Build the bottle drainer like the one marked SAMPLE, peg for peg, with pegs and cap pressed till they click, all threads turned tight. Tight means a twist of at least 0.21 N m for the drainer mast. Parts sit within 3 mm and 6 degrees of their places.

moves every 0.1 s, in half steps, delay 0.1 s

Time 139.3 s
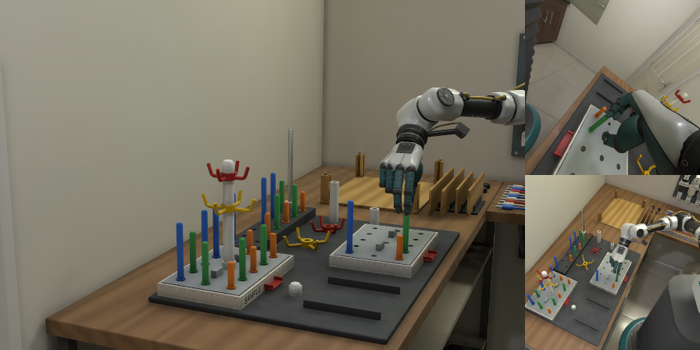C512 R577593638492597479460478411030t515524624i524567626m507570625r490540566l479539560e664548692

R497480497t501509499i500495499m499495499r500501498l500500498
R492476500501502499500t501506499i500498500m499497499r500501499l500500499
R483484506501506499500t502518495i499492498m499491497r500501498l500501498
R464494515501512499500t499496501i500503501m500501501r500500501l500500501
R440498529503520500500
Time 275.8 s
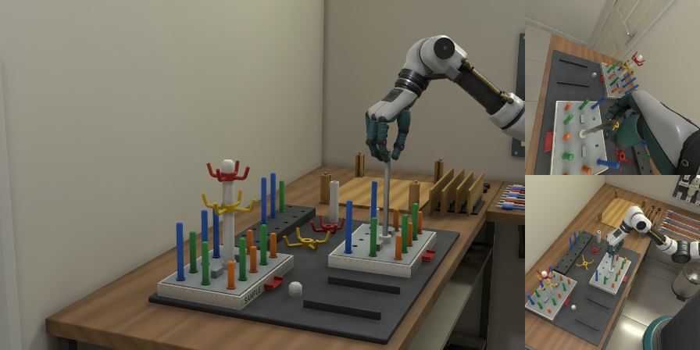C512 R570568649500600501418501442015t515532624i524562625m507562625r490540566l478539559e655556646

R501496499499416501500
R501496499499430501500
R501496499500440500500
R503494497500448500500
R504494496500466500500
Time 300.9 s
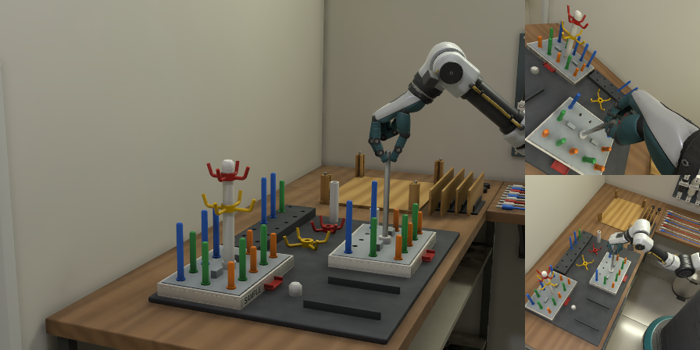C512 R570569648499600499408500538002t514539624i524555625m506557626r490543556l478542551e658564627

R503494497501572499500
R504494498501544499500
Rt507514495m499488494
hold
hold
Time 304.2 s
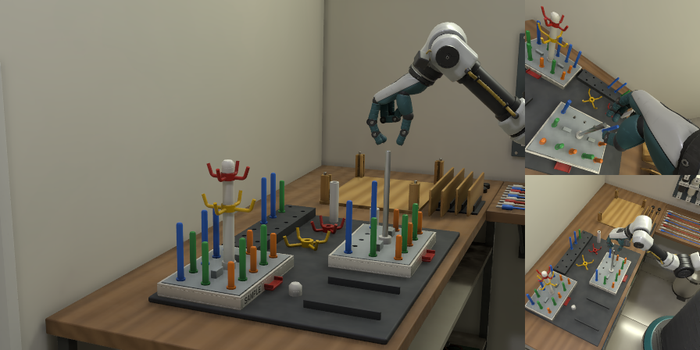C512 R570559648500600500412500548032t515520626i523575628m506559619r490540566l478539560e653558623

Rt500472497i493525496m501490463
Ri494513497m501497476
hold
Rm500499496
Rm500499498
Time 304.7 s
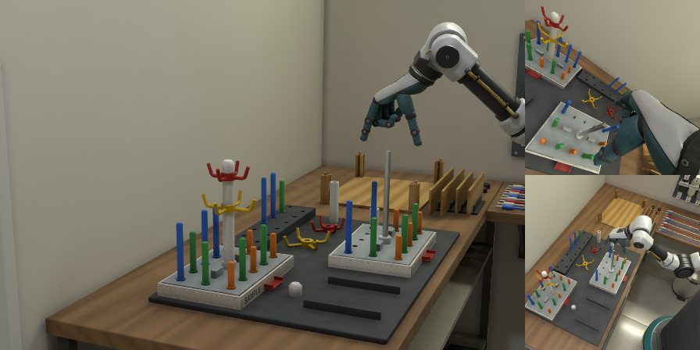C512 R570559648500600500412500548072t515488623i515605624m506544576r490540566l478539560e653558623

R503496497500492500500t500513502i500486502
R503496497500470500500t500516501i500482502
R501496499500448500500t500514501i500484501
R503498500500436500500t500510500i500488500
R503496500500434500500t500512500i500488500
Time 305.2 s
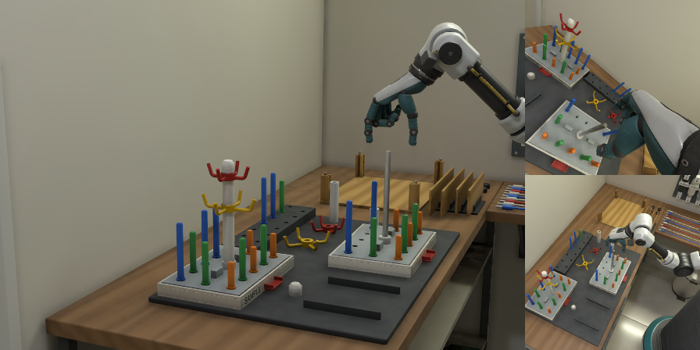C512 R570559648500600500403500526047t515504625i515587625m506543574r490540566l478539560e654559629

R503496497499434501500t500513500i500488500
R503496497499440501500t500511500i500495500
R503502497494460500500t500508500i500495500
R501510499490478499500t501505499i501490499m500500499l501500499
R500520500484486496500t500499500i500498500m500501500l501500500
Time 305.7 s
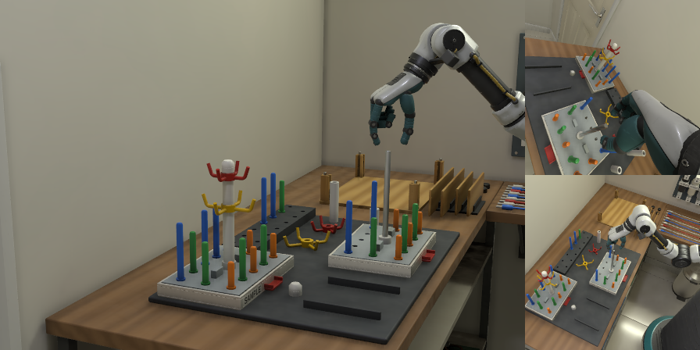C512 R570560648501600498402500479025t515519625i515575626m506543574r490540566l478539560e655558640

R500530503481482493500t501510498i501489498m500500499
R499536504477478492500t500501500i500503500m500500501
R497540506473476494500
R497544506473476494500t499496501i499506501
R499554504476478494500
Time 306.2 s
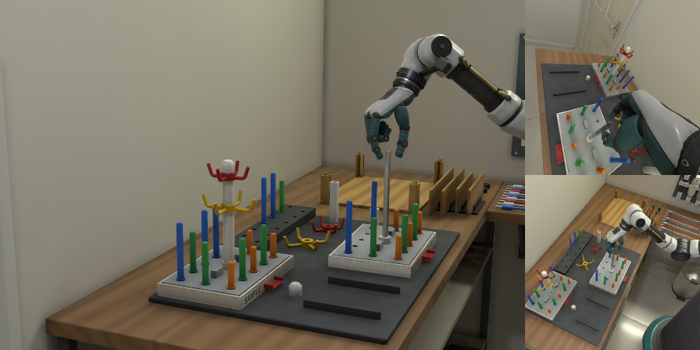C512 R569568649508598483407501464019t515523624i516571625m506543574r490540566l479539559e656556648

R500572500482484496500
R501590499489492497500
R504602498
R503602497
R503598497
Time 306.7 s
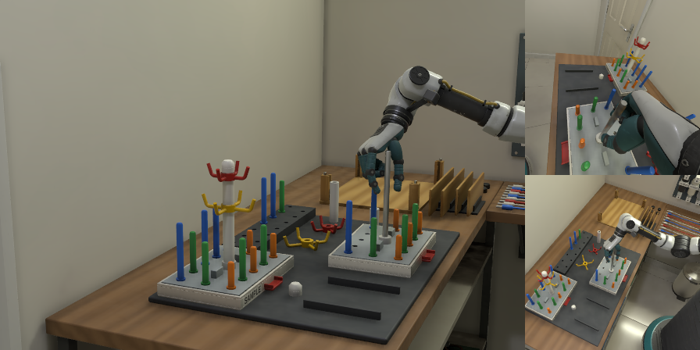C512 R569591649514594470412499453023t515521625i515573625m506543575r490540566l479539559e657556651

R503586497
R503566497
R503548497
R501532499
R501522499
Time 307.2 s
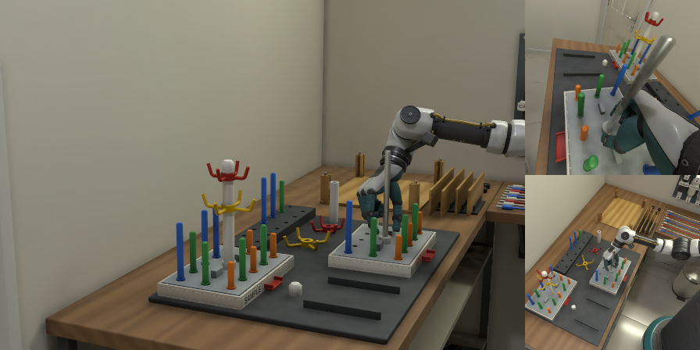C512 R569610649514594470412499453023t515521625i515573625m506543575r490540566l479539559e657557649

R503510497
hold
hold
hold
hold
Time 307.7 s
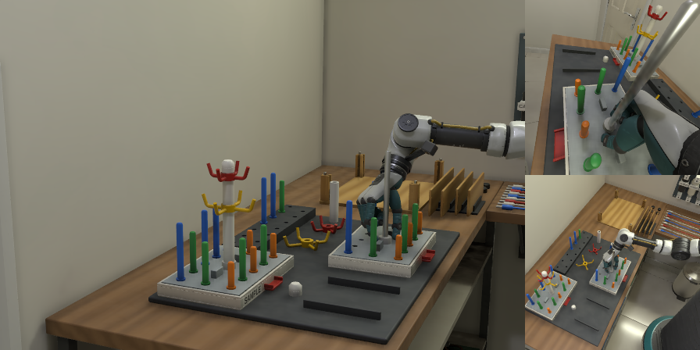C512 R569612649514595471412499453023t515521625i515573625m506543575r490540566l479539559e656556649

R501496499
R500496500
R500496500500500503500
hold
hold
hold
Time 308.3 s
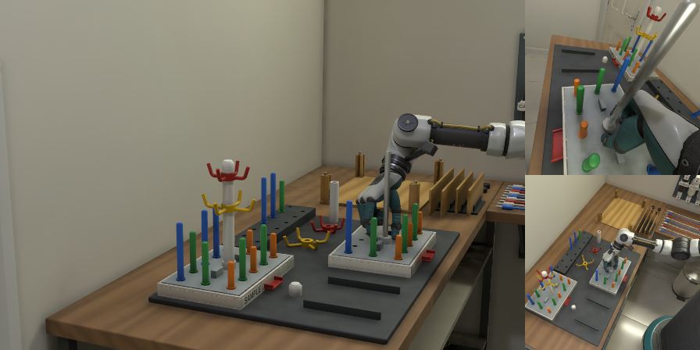C512 R569612649513595470412498453023t515521625i515573625m506543575r490540566l479539559e656556649

Rt500507500i500495500
R503496497
Rt500507500i500495500
Rt500506500i500494500
Rt500500499
Ri500497500
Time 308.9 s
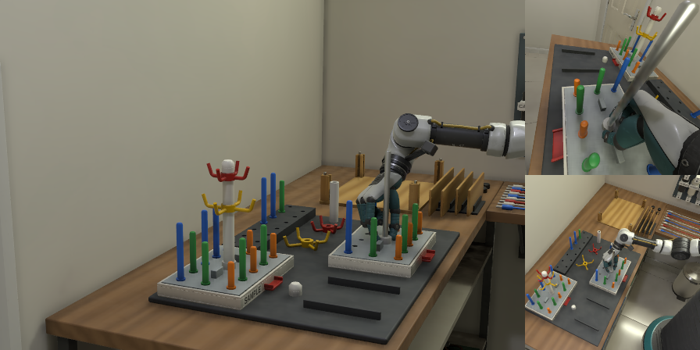C512 R569612649513595470412498453013t515527625i515567626m506543574r490540566l479539559e656556649

Rt501514496i502487496m500500498r500500499l500500499
Rt503529490i504475490m500500497r500500497l500500498
Rt503530489i504474489m500500497l501500497
Rt502521494i503482494m500500497r500500497
R504496498500506500500t502517495i503485495m500500497r500500497l501501497
R504496498500520500500m500500497
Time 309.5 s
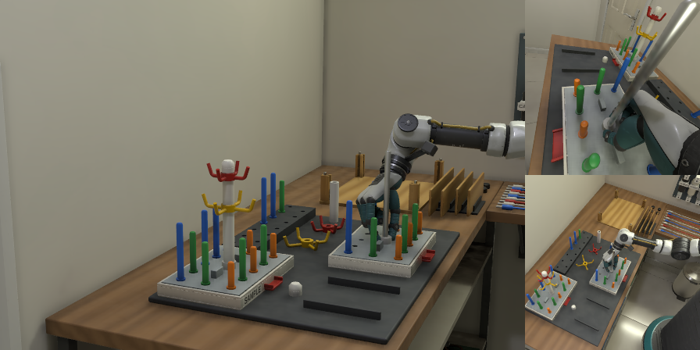C512 R569612649513595470411498454011t515528624i515565625m506543571r490540563l479539556e656556649

R504496498500530500500m500500497r500500497l500500498
R506496497500536500500m500500497r500501497l500500498
R506496497500536500500m500500497l500500498
R504496498500536500500m500500497r500501498l500501498
R503494497500526500500t504516496m500500497r500501498
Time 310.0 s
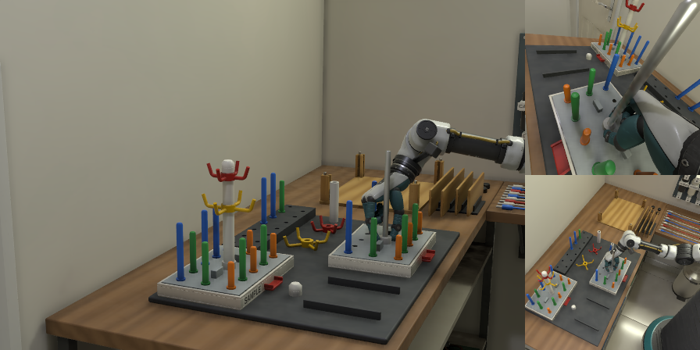C512 R569612649504595468402498482011t513529624i516566625m506544565r490541558l479540553e667568647

R503494497500514500500m500501498l500501499
hold
Rm500501499r499501499l500501499
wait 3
Rt505517495r500501499
hold
Rt506519494i502482494
R500494497
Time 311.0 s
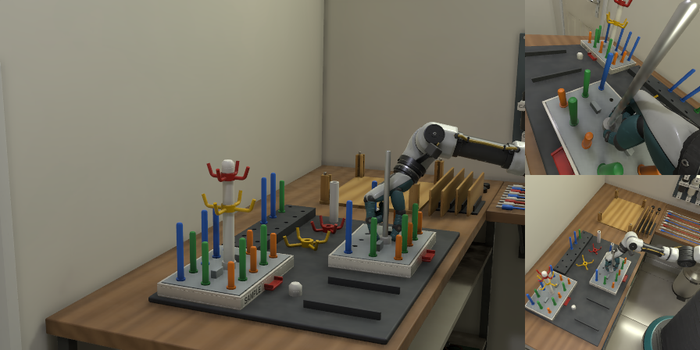C512 R569612649502595468401498488012t514529624i516566625m506545563r490543556l478542551e668569647

Rt506521493i503479493
Rt506525491i503476491
R501494499501502501500t506530488i504471488
R503494497501512501500t506533486i505469486
R503494497499522501500t507536484i506467484
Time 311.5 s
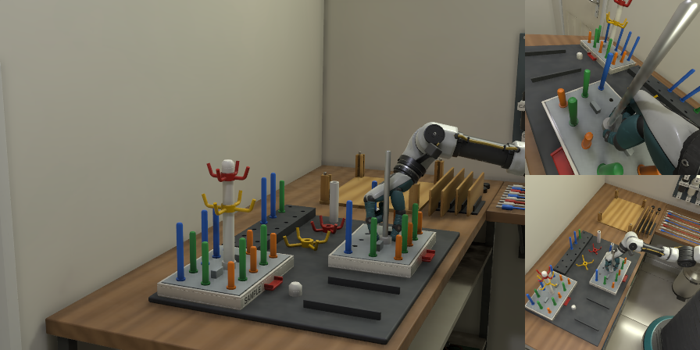C512 R569612650501595468400498491011t515529624i517565625m506545563r490543556l478542551e669570646

R504494496499528501500
R503494497500528500500
R503494497500528500500
R501494499500530500500
R503494497501530501500
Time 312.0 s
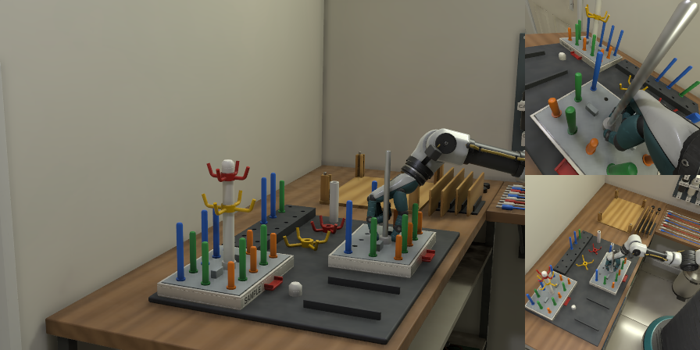C512 R569612649495594468401498512011t514530624i516565625m506545563r490543556l478542551e673574643

R503494497501528501500
R501494499501518501500
hold
Rt511535484
R500494500500502500500
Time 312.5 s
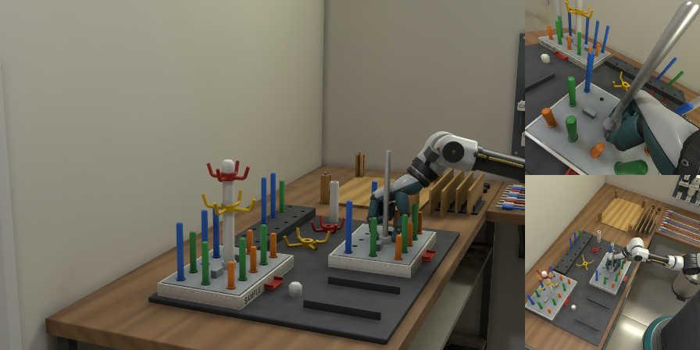C512 R569612649490595469404498527010t512530624i516565625m506545563r490543556l478542551e675576639

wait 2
Rt506519494i502482494
Rt499500500i500499500
Rt500498500i500502500
Rt500497500i500504500
Rt502493500i500508500m500499503r500499502l500499501
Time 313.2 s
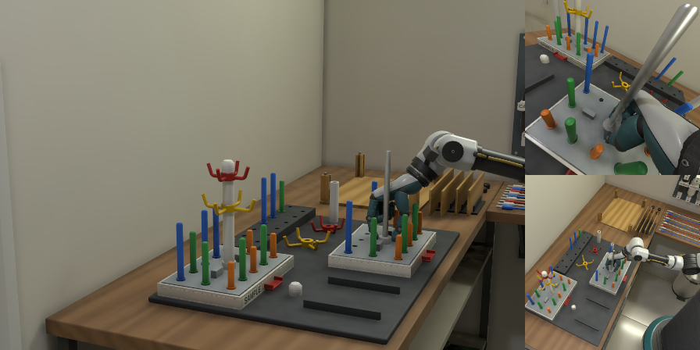C512 R569612649489595469404498527015t512526624i516567625m506545563r490543556l478542551e675576639

Rt503493500m500499506r500498506l501497503
Ri500503500r500499504l501498505
Rt501499500i499500500m500500506r500499503
R503498497500492500500m500500506r500499505l500500502
R501498499500478500500l500500502
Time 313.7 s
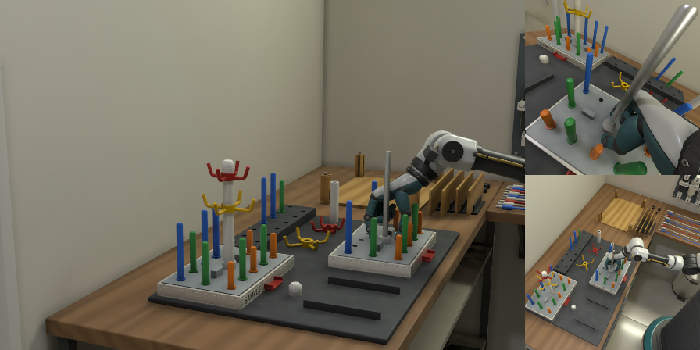C512 R569612649489595469404498527024t515520624i515573625m506544570r490541561l479539556e675576639

R500496500500468500500r500500504
R499496499500464500500l501500502
R499496499500464500500m500500501
R500496497501464501500r500500501l500500502
R501496499500464500500l500500502
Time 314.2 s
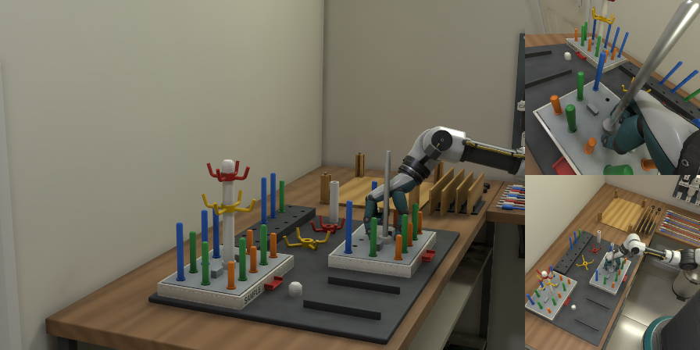C512 R569612649498595468400498500023t515520624i515573625m506543574r490540566l479539558e671572644

R500496497500462500500
R499494499500462500500
R499496499500464500500
R500496497500464500500
R500496497500464500500
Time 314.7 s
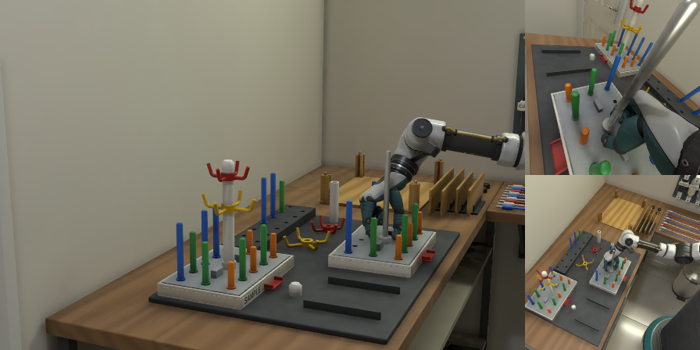C512 R568612649510595469406498465023t515520624i515573625m506543574r490540566l478539560e661562648

R500494497500470500500
hold
hold
R506496497
hold
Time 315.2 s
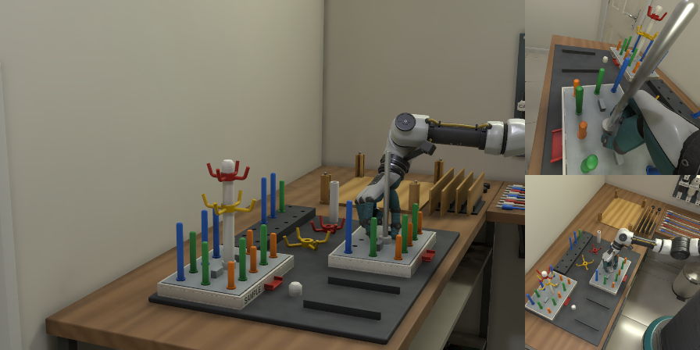C512 R568612649514594470412498453023t515520624i515573625m506543574r490540566l478539560e655555649

hold
hold
Rt500505500i500495500
hold
Ri500494500
Rt500504500i500494500
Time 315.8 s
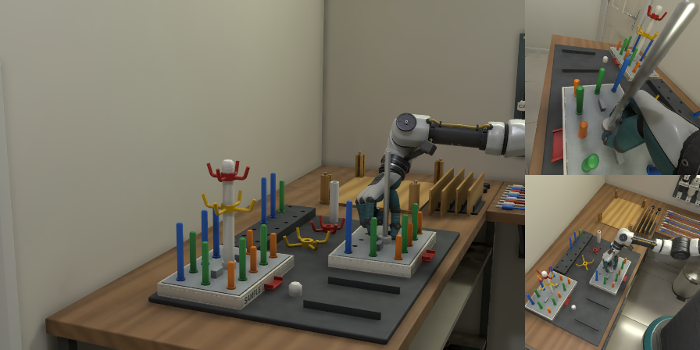C512 R568612649514594470412498453016t515525624i515568626m506543574r490540566l478539560e656555649

Rt500504500i500494500
Rt500504500i500496500
Rt501506499i501492498
Rt502520494i504479492m500500497r500500497l500500498
Rt504532487i506468485l501500497
Rt504535485i506465483m500500497r500500497
R503496497500502503500t504535485i506465483m500500497r500500497l501501497
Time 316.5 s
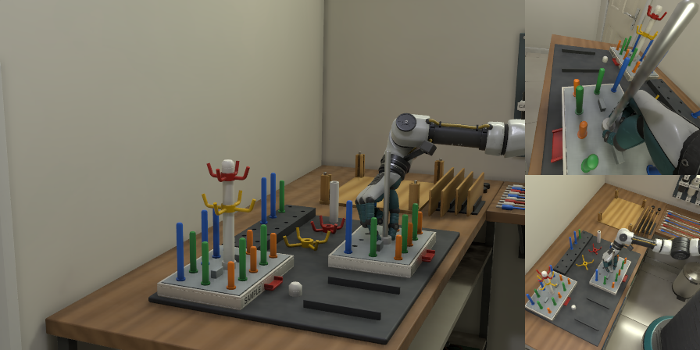C512 R568612649514595470412498453011t515528624i516564625m507543571r490540563l479539557e656555649

R504496498500512503500m500500497r500500497
R506496497500526500500m500500497r500500497l501501498
R507496498500534500500m500500497r500500497l500500498
R507498498500536500500
R506498500500536500500t507534485m500500497r500501497l500500498
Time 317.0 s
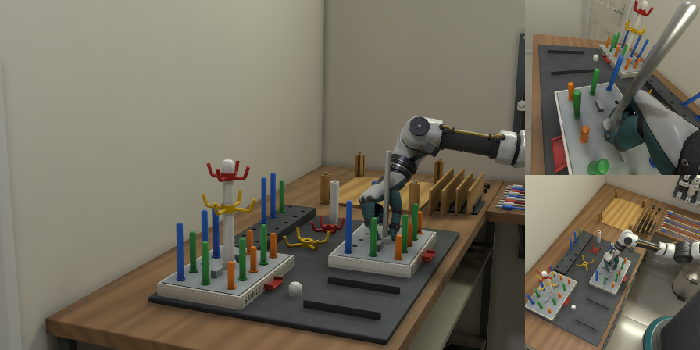C512 R569612649507595468404498472010t511530624i516565626m507544567r490540559l479540554e664565648

R504496498500532500500
R503496500501522501500t511533486m500500497l500501498
hold
Rt513532486m500501498r500501499l500501499
hold
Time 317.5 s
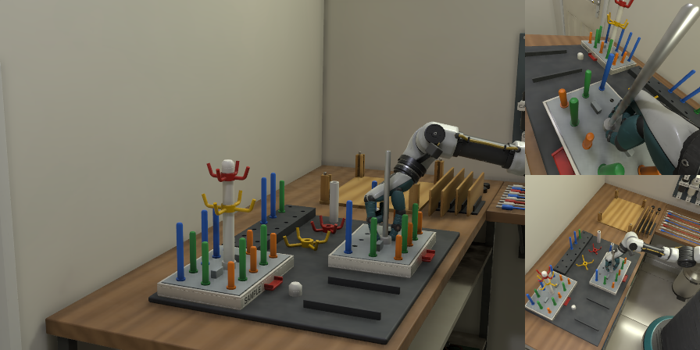C512 R569612649502595468401498487009t509530623i517565626m507544563r490541557l478541551e668569646

hold
R503498500499508501500t513533486r499501499
R503498500500516500500
R503496500500522500500
R503496500501522501500t514533486
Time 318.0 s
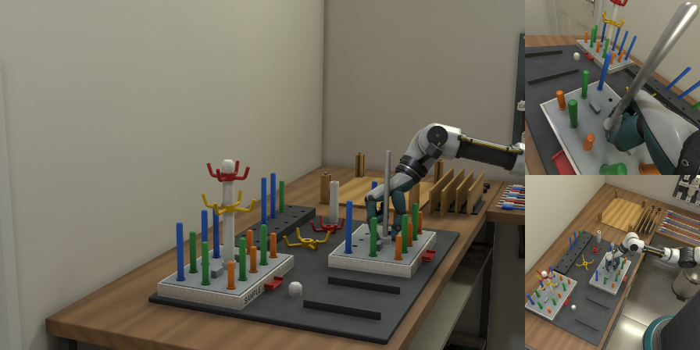C512 R569612649500595468400498496010t510530623i517565626m507545563r490542556l478541551e670571645

hold
R503496500500506500500
hold
Rt515533485r500501500
R503496500501502501500
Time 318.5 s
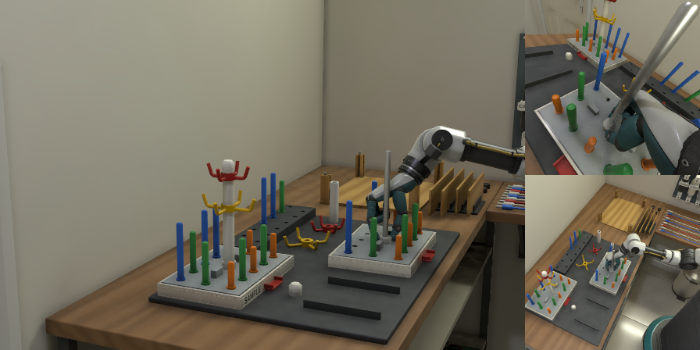C512 R569612649498595467400498502010t511530623i517565626m507545563r490542556l478541551e671572645

hold
hold
R503496497500510500500t515533485
R504496498500520500500
R504496498499526501500
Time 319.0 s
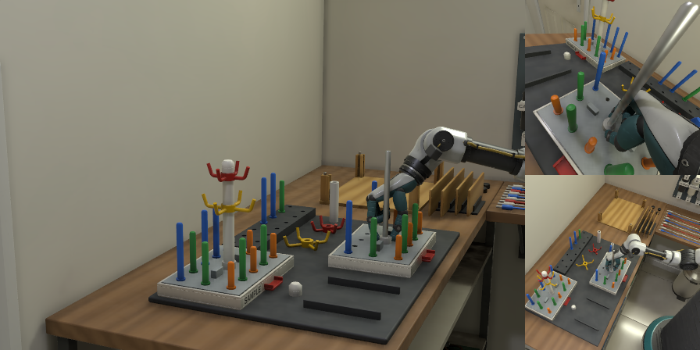C512 R569612649496595468400498507010t512530623i517565626m507545563r490543556l478541551e673574643

R504496498500526500500t516533485i505465483
R504496498500526500500
R504496496500526500500
hold
R501496490499508501500
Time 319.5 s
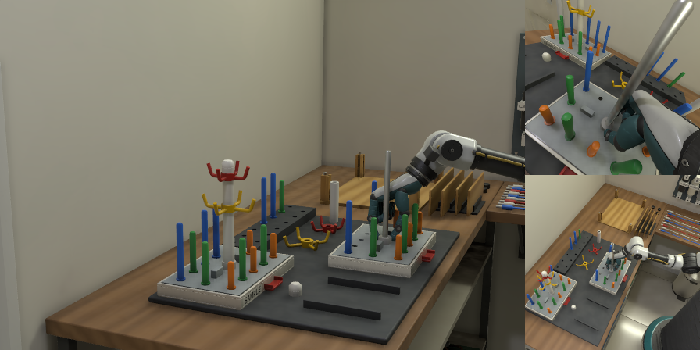C512 R569612650490595470404498526009t514530623i515564625m507545563r490543556l478541551e676576640

hold
R501496490500502500500
hold
hold
hold
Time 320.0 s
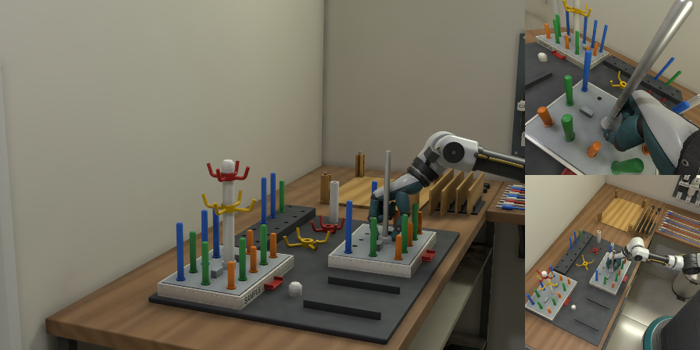C512 R569612650489595470404498527009t514530623i515564625m507545563r490543556l478541551e676577640

Rt508517495i502482494
Rt501500500i500499500
Rt500498500i500502500
R501496490t501496500i500504500
Rt502492500i501508500m500500502r500499502l500499501
Rt502492500i500508499m500499506r500500504l500499504
Rt501495501i500505500m500500507r500499504l500499503
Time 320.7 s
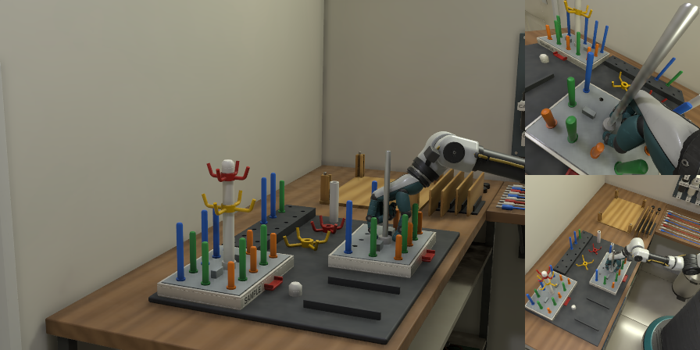C512 R569612649489595470404498528021t514522624i515573625m507544565r490542558l478540553e676577639

Ri500501500m500500506l501499506
R501496499500492500500i500499500m500500506r500497504l501499504
R500496497500478500500r500498504l501499504
R499496499500468500500i500499500r500499504
R499496499500464500500
